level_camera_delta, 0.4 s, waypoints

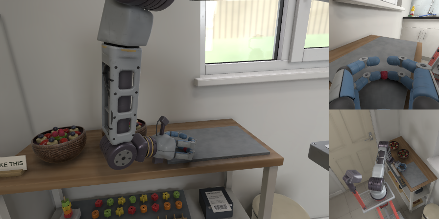R 66 295 567, 78 26 56, 58 0 -81, 14, tips 18 -16 130, 18 14 130, -18 14 130, -18 -15 130. Camera 329, -2 29 96, 100 5 0

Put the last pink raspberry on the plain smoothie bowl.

R500497500500500500496t500501500i500497499m500497499r500503498
